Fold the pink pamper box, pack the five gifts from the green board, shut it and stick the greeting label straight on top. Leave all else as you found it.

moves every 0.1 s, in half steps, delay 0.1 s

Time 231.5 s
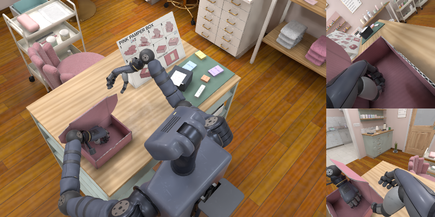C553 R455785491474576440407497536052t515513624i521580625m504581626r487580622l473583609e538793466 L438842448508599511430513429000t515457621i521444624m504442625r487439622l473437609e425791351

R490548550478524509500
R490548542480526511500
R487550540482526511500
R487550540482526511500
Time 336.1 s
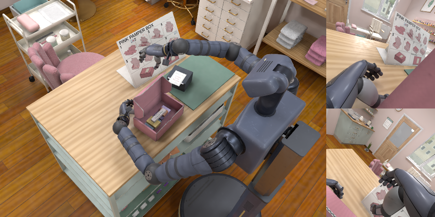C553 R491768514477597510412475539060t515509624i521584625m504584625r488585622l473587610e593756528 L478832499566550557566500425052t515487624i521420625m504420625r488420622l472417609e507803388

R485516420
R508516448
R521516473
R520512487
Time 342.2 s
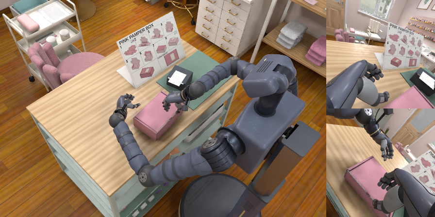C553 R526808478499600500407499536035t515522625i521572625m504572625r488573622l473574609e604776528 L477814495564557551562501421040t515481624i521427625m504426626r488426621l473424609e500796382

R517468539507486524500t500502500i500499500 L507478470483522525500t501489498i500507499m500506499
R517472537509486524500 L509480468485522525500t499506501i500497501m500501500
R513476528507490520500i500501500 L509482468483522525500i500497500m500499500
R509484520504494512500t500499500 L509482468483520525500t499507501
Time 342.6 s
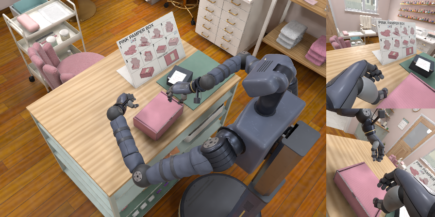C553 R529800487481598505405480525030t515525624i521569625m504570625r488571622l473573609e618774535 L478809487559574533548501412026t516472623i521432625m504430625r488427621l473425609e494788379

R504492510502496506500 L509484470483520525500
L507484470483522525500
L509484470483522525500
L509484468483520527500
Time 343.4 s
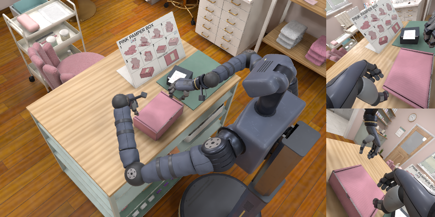C553 R530797490475597506406474522031t515524624i521570625m504570625r488571622l473573609e623773537 L481802471526596493518489402036t515479624i521428625m504427625r488427621l473425609e487775375

L511486468483522525500
L511486470483520525500
L509490476487516520500
L505492484490512512500
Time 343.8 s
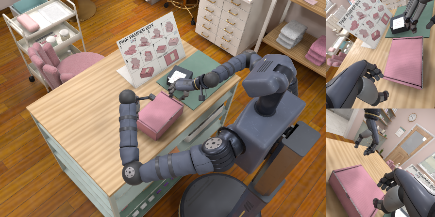C553 R530797490475597506406474522031t515524624i521570625m504570625r488571622l473573609e623773537 L482800464508598481507480402036t515479624i521428625m504427625r488427621l473425609e486772375

L504496492494506506500
Le496490498
L500500500
hold
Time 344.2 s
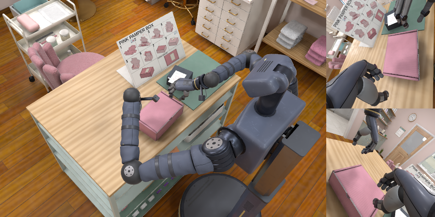C553 R530798490475597506406474522031t515524624i521570625m504570625r488571622l473573609e623773537 L483799462500597476503476403036t515479624i521428625m504427625r488427621l473425609e485769374

B501500501
B507500511
B518500528
L494502500 B528501545
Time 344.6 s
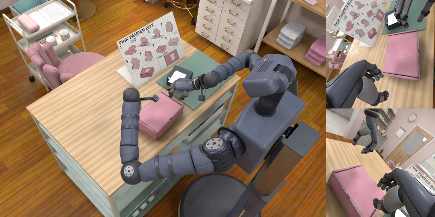C553 R529797489475597506406474520031t515524624i521570625m504570625r488571622l473573609e621773538 L482798461501597476504476403036t515479624i521428625m504427625r488427621l473425609e485769374

R490506502 L490506500 B534502555
B535502556
R498500496 B531501547
B521501532
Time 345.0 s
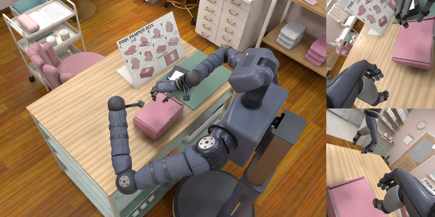C553 R503798484475597501403474504031t515524624i521570625m504570625r488571622l473573609e583774547 L462799447505597476521476405036t515479624i521428625m504427625r488427621l473425609e480769361

R508496500 B509500515
R510496502 L508494502
hold
hold
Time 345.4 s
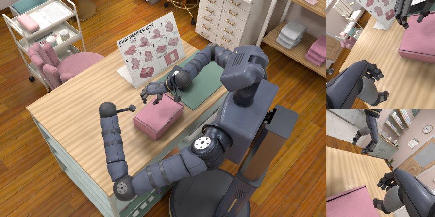C553 R498797481474597500403474500031t515524624i521570625m504570625r488571622l473573609e578773548 L458799443506597477525476406036t515479624i521428625m504427625r488427621l473425609e480769359

hold
hold
hold
hold
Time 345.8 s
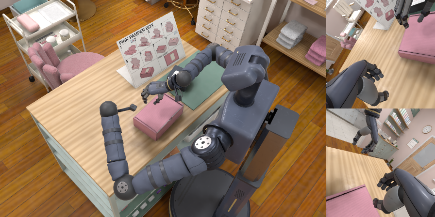C553 R498798482474597500403474500031t515524624i521570625m504570625r488571622l473573609e578773548 L458799444506597477525476406036t515479624i521428625m504427625r488427621l473425609e480769359

R527508517500500502500 L543506514506510500500
R549516536500498504500 L581514531512520500500
R560520544500498504500 L599516536512524502500
R562518544500498504500 L599516536514524501500
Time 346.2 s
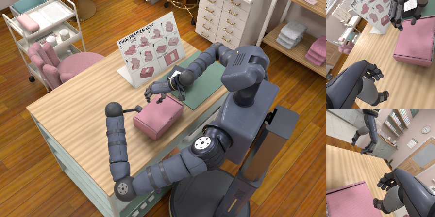C553 R503799485473596500404473500031t515524624i521570625m504570625r488571622l473573609e586774551 L467800447505598481518480404036t515479624i521428625m504427625r488427621l473425609e481772359

R560520542498498504500 L597518534514522499500
R556520542498500504500 L593518533514522499500
R556520542500500504500e599472516 L593518535514524499500
R558520542500498504500 L595516535514524499500
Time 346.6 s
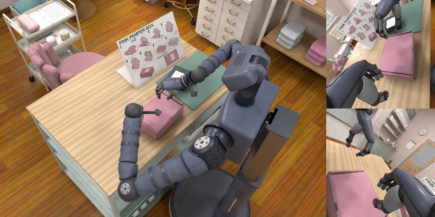C553 R516804495469595499405469499031t515524624i521570625m504570625r488571622l473573609e608772557 L488804455501600490500490400036t515479624i521428625m504427625r488427621l473425609e483778360

R560520542500498504500 L597518530514520499500
R558522542500498504500 L597522526514516499500
R554522542500498504500 L597524518514510497500
R556522542498498504500 L596526510516504497500
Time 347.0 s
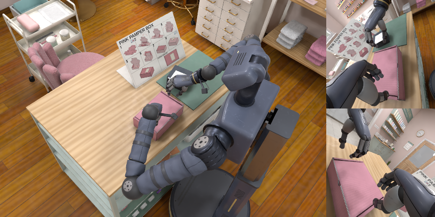C553 R530809506466594499406466497031t515524624i521570625m504570625r488571622l473573609e635761557 L512809463500600502484502401036t515479624i521428625m504427625r488427621l473425609e488788366

R555526538498500504500 L596528508516500497500
R551534532500500504500 L598530508518500497500
R533550521 L592536509518500497500
R514566509 L580548509518500495500
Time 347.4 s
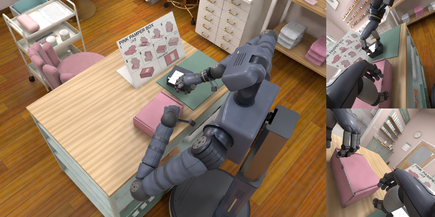C553 R541814513463593499407463497031t515524624i521570625m504570625r488571622l473573609e647753554 L531815466502599513483513402036t515479624i521428625m504427625r488427621l473425609e495797367

R500572500500500500500 L546572510518500495500
R496570494 L512588510518500497500
R496554494 L496578504514500497500
R496536494 L490556502508500500500
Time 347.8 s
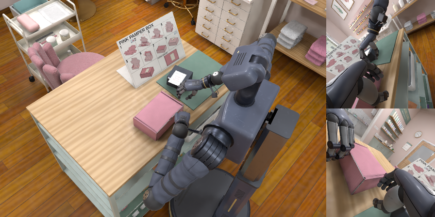C553 R542829513463593499407462497031t515524624i521570625m504570625r488571622l473573609e645760554 L543829469505596526484527405036t515479624i521428625m504427625r488427621l473425609e507806360

R492518490 L484528509504500500500
R487506486 L478508513
R482500493500498500500e480510505 L474500511
R474500499 L474500505500498500500
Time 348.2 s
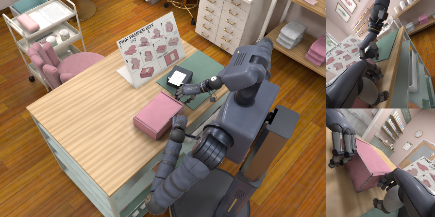C553 R540834511463593499407463497031t515524624i521570625m504570625r488571622l473573609e643766553 L540836470505595530484531406036t515479624i521428625m504427625r488427621l473425609e508806358

R466500503500498500500 L468500503500496500500
R458498504500496500500 L462500503500496500500
R448498506500496500500i500501500 L454500506500496500500
R440500504500496500500 L446500506500496500500
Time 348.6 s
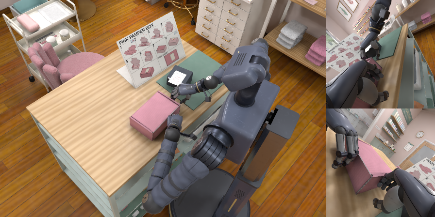C553 R532834512462593498408462494031t515524624i521569625m504570625r488571622l473573609e634770555 L532836472505595530486531406036t515479624i521428625m504427625r488427621l473425609e504803357

R436500504500496500500 L442500506500496500500l499499500
R434498506500494500500 L440500506500494500500e474474499
R434498506500494500500i501502501 L440500506500494500500
R436500506500496500500 L442500506500496500500
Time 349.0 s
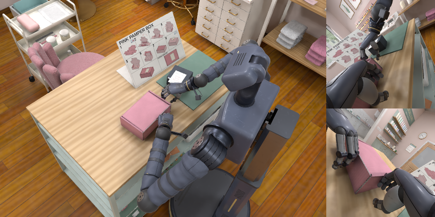C553 R519834513463593496408463491031t515524624i521569625m504570625r488571622l473573609e625772556 L521836473503595530489531405036t515479624i521428625m504427625r488427621l473425609e500799357

R436500506500496500500 L442500506500496500500l498499500
R434500506500496500500i500501500e436496504 L442500506500494500500
R436498504500494500500 L442500506500494500500
R438498504 L444500506500496500500
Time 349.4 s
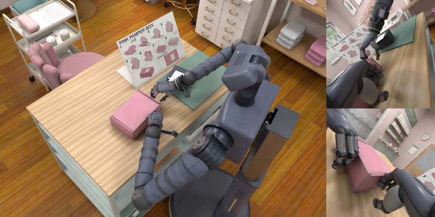C553 R503834514463593495408463488031t515524624i521570626m504570625r488571622l473573609e608772557 L506837474502595531493531405036t515479624i521428625m504427625r488427621l472425609e494793358

R444498506502496502500 L450500506500496500500l499500499
R450500506500496502500 L454500506500496500500
R454500504500496500500 L458500506500496500500
R458500504 L464500503500496500500l500499500
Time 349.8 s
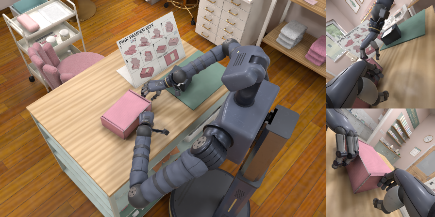C553 R492834515463593494409462485031t515524624i521570626m504570625r488571622l473573609e600772556 L497836476501595531496531405036t515479624i521428625m504427625r488427621l472425609e491790359

R466498503500498500500i500500499 L470500503
R474498503500498500500 L476500503500498500500
R486498501 Ll500500501
L498498500
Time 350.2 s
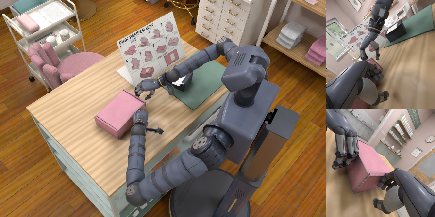C553 R484834516463593493409463483031t515524624i521570625m504570625r488571622l473573609e592770555 L490837476501595531498531405036t515479624i521428625m504427625r488427621l472425609e490788360

hold
R500500500i500500501
hold
hold
L500502500
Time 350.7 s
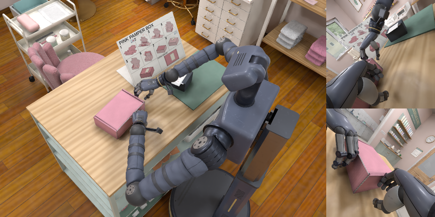C553 R484834516463593493409463483031t515524624i521570626m504570625r488571622l473573609e592770555 L489836476501595531498531405036t515479624i521428625m504427625r488427621l472425610e489788360

L502502500
hold
hold
hold
R506460512 L522468487
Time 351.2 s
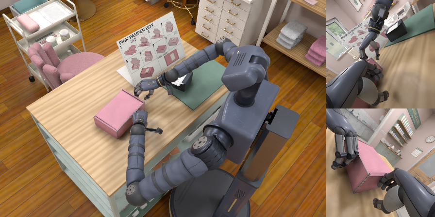C553 R484834516463593493409463483031t515524624i521570626m504570625r488571622l473573609e592770555 L489837476501595531498531405036t515479624i521428625m504427625r488427621l472425610e490788360

R513420526 L541432476
R519406531 L543414476502500500500
R521410533e521404521 L538412487504502500500
R519412537e527400517 L534422513512506498500
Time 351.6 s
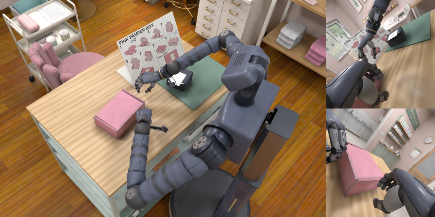C553 R486821521463593493409462483031t515524624i521570626m504570625r488571622l473573609e595758559 L496825473501595531498531405036t515479624i521428625m504427625r488427621l472425610e490786355

R520414541 L535440537522512493500
R524416541 L534462555528516491500
R527416539 L528476561530516491500
R539422537500502498500 L526482563530516493500
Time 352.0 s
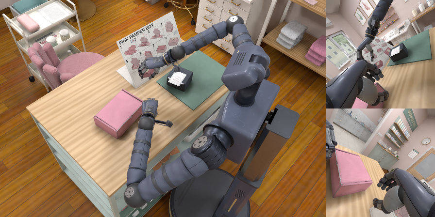C553 R492799530463593493409462483031t515524624i521570626m504570625r488571622l473573609e603731561 L505810482509588547491547412036t515479624i521428625m504427625r488427621l472425610e488786360

R553432534500506498500 L526484561530516493500
R565452526500508496500 L524486557528516493500
R571472519500508494500e574474491 L522488553526514493500e492506546
R577482515502510494500e590516497 L520488555526512493500e522548547
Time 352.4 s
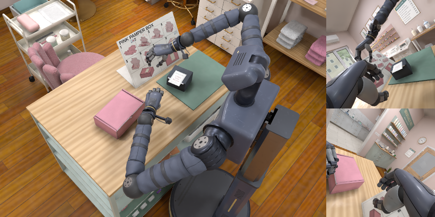C553 R502787537464593494408463487031t515524624i521570626m504570625r488571622l473573609e613719559 L510807494519577561485564425036t515479624i521428625m504427625r488427621l472425610e486786368

R585486513502512494500e604550496 L524488559528514493500
R590486511500512494500e612578490 L528486561530516495500
R594488511500512494500e611592480 L528486563530514495500
R595488513500512492500e605594470 L526496565530514493500
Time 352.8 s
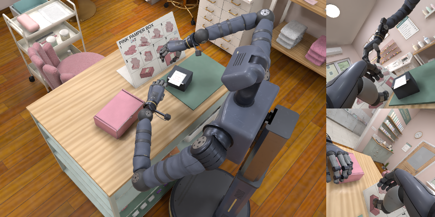C553 R521783540467594497406467495031t515524624i521570626m504570625r488571622l473573609e636729558 L516803507530562573481579441036t515479624i521428625m504427625r488427621l472425610e496801381

R595486517502512492500e596586456 L526520565528514493500e579548585
R595486517502512492500e590576447 L524550557520510495500e571532575
R599488518502514492500e584566439 L518576541510504498500e560522556
R587488515502512494500 L513582526
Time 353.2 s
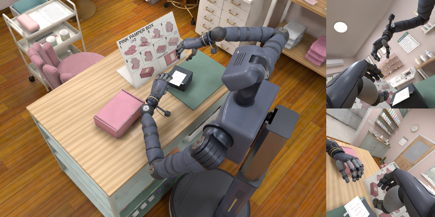C553 R542780543471596500404471504031t515524624i521570626m504570625r488571622l473573609e658748548 L522807522540545580480589460036t515479624i521428625m504427625r488427621l472425610e513813399

R566492510502510494500 L509564516
R540494507500506494500 L504540510
R516498505 L500518504
hold
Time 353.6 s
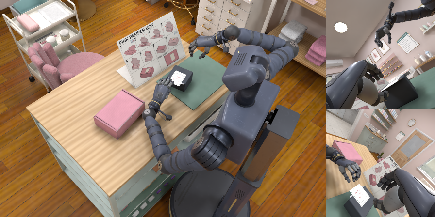C553 R557778545473596503404473510031t515524624i521570626m504570625r488571622l473573609e669758538 L524821526541543580481590461036t515479624i521428625m504427625r488427621l472425610e521815406

hold
hold
hold
hold
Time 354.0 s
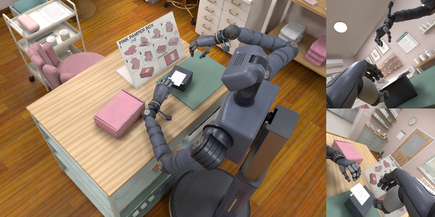C553 R557778546474597502404474511031t515524624i521570626m504570625r488571622l473573609e669758538 L524821526541544580481590461036t515479624i521428625m504427625r488427621l472425610e521815406

L498498500
hold
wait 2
Lt500501500i500498501
Lt500507501i499491502m500509495r500504499l500501500
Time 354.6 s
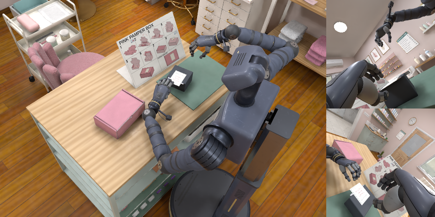C553 R557778546474597503404474511031t515524624i521570626m504570625r488571622l473573609e669758538 L524821526540544580481590461037t515479624i521427625m504427625r488427621l472425610e521815406

Lt500518502i497480502m501524479r500518489l502513497
Lt500527500i495473499m501526464r502530469l506530483
Lt501526497i496477496m501517460r502528454l507535461
Lm501506474r502513460l503522458
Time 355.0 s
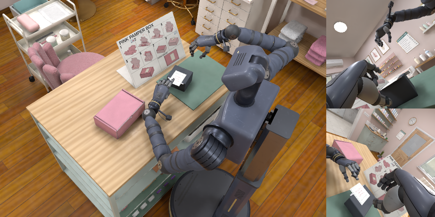C553 R557778546475597503404474511031t515524624i521570626m504570625r488571622l473573609e669758538 L524821526540544580481590461063t515505625i517400625m505455589r489458590l478456591e521815406

Lt500507498m501502487r501502477l501506472
Lm500501494l500499487
Ll500499496
Lr500500499l500499497
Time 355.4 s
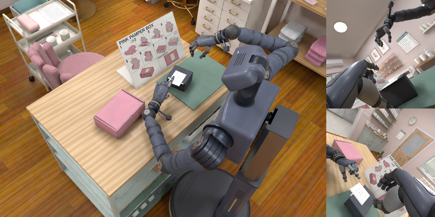C553 R557778546475597503404474511031t515524624i521570626m504570625r488571622l473573609e669758538 L524821526540544580481590461072t515512623i516394623m506457575r490460567l479462561e521815406

hold
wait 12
L502504504t500497501i499508502
L504506508t500489501i499518502
L504506510t500489501i499517501
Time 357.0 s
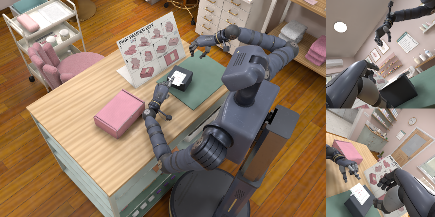C553 R557778546475597503404474511031t515524624i521570626m504570625r488571622l473573609e669758538 L524822527541544580481590461068t515511624i515399625m506457574r490460566l478461560e521815406

L504506510t500488500i500512500
L506504510t500489500i500511500
L506504510t500488500i500513500
L504504510t500487500i500512500e496494510
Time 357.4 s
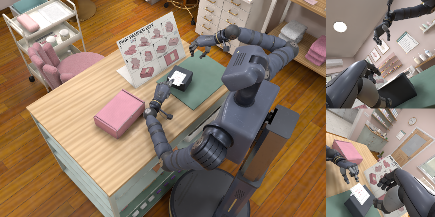C553 R557778546475597503404474511031t515524624i521570626m504570625r488571622l473573609e669758538 L526823529541544580481590461039t515493624i515421625m506457574r490460566l478461560e523815409

L504502510t500489500i500512500e492492508
L504504510t500490500i500511500e494494508
L506502512t500491500i500506500e494496510
L506500512t500490500i500504500e494494510
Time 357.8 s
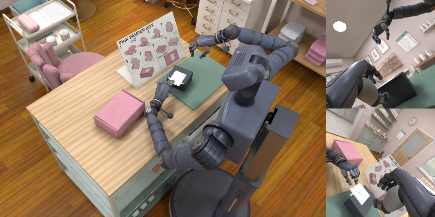C553 R557778546475597503404474511031t515524624i521570626m504570625r488571622l473573609e669757538 L527824531541544580481590461021t515481624i515433626m506457574r490460566l478461560e522813410

L506500512t501498499i501506499e494494510
L506502510t502485496i503519494m500499498r500500498l501500498e496494510
L504502510t500498500i500502500m500499500r499500500l501500500e496494510
L506502510t501488498i501508498m500500499r500500498l500500499e494494510
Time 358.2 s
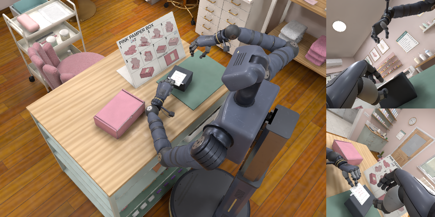C553 R557778546474597503404474511031t515524624i521570626m504570625r488571622l473573609e669757538 L528824534541544580481590461002t516468623i517446623m506456573r490460565l479461559e520812413

L506500510t499504502i498490503m500500501r500500501l500500501e494494510
L504500508t499502501m500500501e494494508
L502500506e494496506
hold
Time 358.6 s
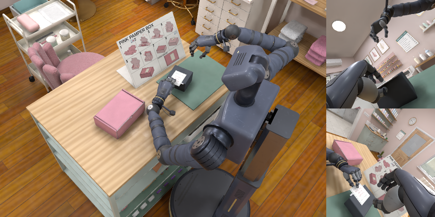C553 R557778546474597503404474511031t515524624i521570626m504570625r488571622l473573609e669757538 L529824536541544580481590461008t515470624i515438625m506456574r490460566l479461559e519811415

L500500500
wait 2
Lt500496500i500504500
Lt500495500i500505500
Lt500495500i501506500
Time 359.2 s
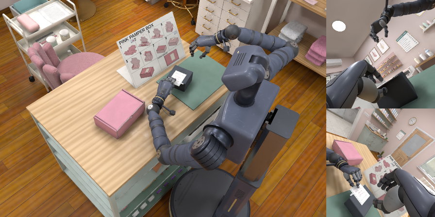C553 R557778546474597503404474511031t515524624i521570626m504570625r488571622l473573609e669758538 L529824536540544580481590461007t515469624i515438626m506456574r490460566l479461560e519811415

Lt500496500i501506500
Lt500496500i501506500
Lt500496500i501506500
Lt500496500i501505499
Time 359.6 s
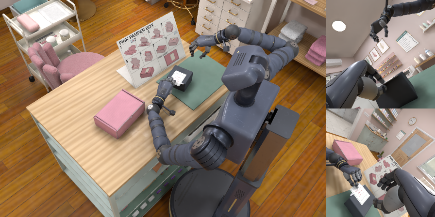C553 R557778546474597503404474511031t515524624i521570626m504570625r488571622l473573609e669758538 L529824536541544580481590461000t515464624i516445626m506456574r490460566l479461560e519811415

Lt500496500i500501499
Lt500498499i500504499
Lt500495498i501509498m500500498r500500498l500500498
Lm500500497r500500497
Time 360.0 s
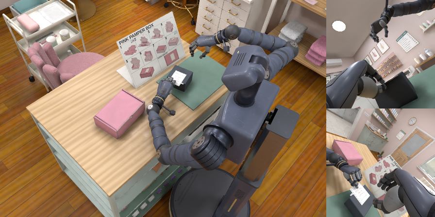C553 R557778546474597503404474511031t515524624i521570626m504570625r488571622l473573609e669758538 L529824536541544580481590461000t515461624i516446626m506456574r490460566l479461560e519811415

Lm500500497r500500497l501500497
R500500500 Lm500500497r500500497
Lm500500497r500500497l501499498
Lm500500497l500499498
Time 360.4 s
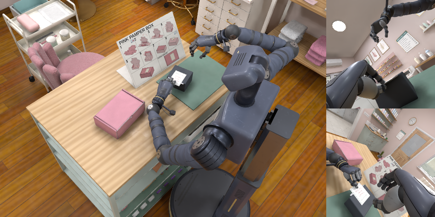C553 R557778546474597503404474511031t515524624i521570626m504570625r488571622l473573609e669758538 L529824536541544580481590461000t515462624i516447626m506456570r490460562l479461556e519811415

hold
Lm500500498r500499498l500499498
hold
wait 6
L498498494
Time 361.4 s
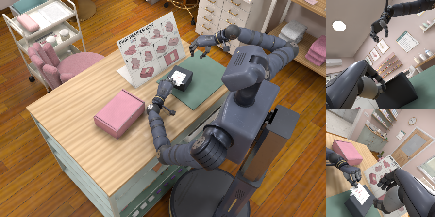C553 R557778546474597503404474511031t515524624i521570626m504570625r488571622l473573609e669758538 L529824536541544580481590461000t515462624i516447626m506456567r490459559l479459553e519811415

L494496488
L487494476
L481488463
L474478451
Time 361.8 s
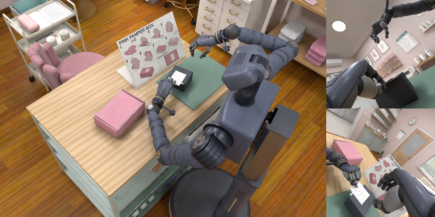C553 R557778546474597502404474511031t515524624i521570626m504570625r488571622l473573609e670758538 L529824535541544580480590461000t515461624i517448626m506456567r490459559l479459553e518811413

L476470451t501495498r499499499
L478460455e466494449
L481446461e460486451
L485424473e457480464
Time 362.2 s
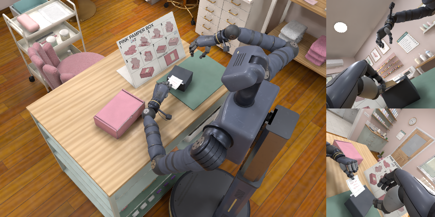C553 R557778545474597503404474511031t515524624i521570626m504570625r488571622l473573609e669758538 L523817524540544580481590460000t515461624i517449625m506456567r490459559l479459553e512811401

L489414482502498500500e455476476
L479440479502486500500e473486465
L463472471500472500500e496504448
L457488468500466500500e510512444
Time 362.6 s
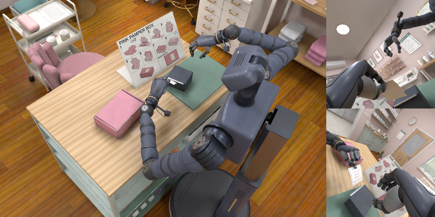C553 R557778546474597503404474511031t515524624i521570626m504570625r488571622l473573609e670758538 L519802519536544582482590460000t515461624i517449625m506456567r490459559l479459553e504807393

L455490466502464500500e512512446
L455492466500464500500e514510449
R494502498 L455492468500464500500e514510455
R460510487502496494500 L457490470502464500500
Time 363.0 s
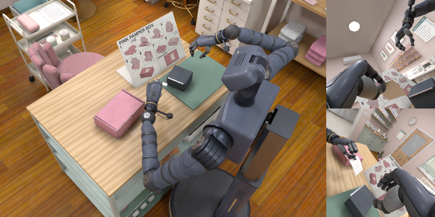C553 R557778546474597503404474511031t515524624i521570626m504570625r488571622l473573609e669757538 L507799511510544589495590456000t515461624i517449625m506456567r490459559l479459553e506810379

R423520477502490488500 L455492470500464500500
R405524471501488484500 L453496470500464500500
R401526470501488484500 L453498470500464500500
R405524467501490486500e374418555 L455498470500464500500
